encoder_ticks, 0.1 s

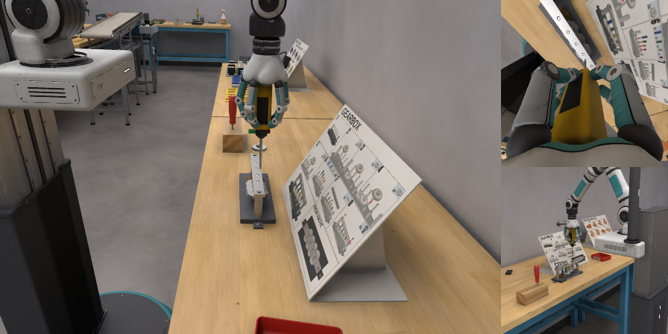R joints 3 22 117 1 41 84, 523 -17 1115, 0 1 -100, 6 -100 -1, 42, tips 0 -25 145, 24 -7 146, 18 25 145, -18 25 145, -27 -9 146. Torso joints 866. Base. Camera 481 -791 1372, 2 90 -44, 100 -1 3
2077,2295,3381,2058,2514,2998,42,0,-25,145,24,-7,146,18,25,145,-18,25,145,-27,-9,146,866,0,0,2048

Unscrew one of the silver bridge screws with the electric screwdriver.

2128,2317,3380,2052,2495,2952,27,0,1,129,-14,1,120,-2,-6,123,3,-5,123,11,3,119,866,0,0,2048
